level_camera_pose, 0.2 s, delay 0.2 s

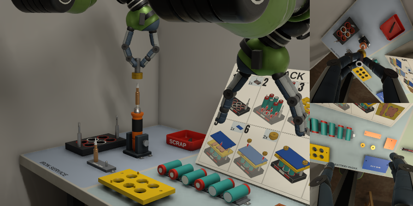R 193 176 724, 2 100 4, 87 0 -50, 126, tips 0 -75 146, 12 74 147, -12 74 147. L -43 110 1130, -9 100 0, 100 9 -2, 5, tips 0 11 145, 12 -10 146, -12 -11 146. Base. Camera 1178, 0 20 98, 100 -1 0
R548544431502600504587500450126t500500500i500500500m500500500 L489527533491600500600509498005t500500500i500500500m500500500 B500500500

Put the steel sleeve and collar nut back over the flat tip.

L489535532491600500600509498000t500492497i500506498m500506497
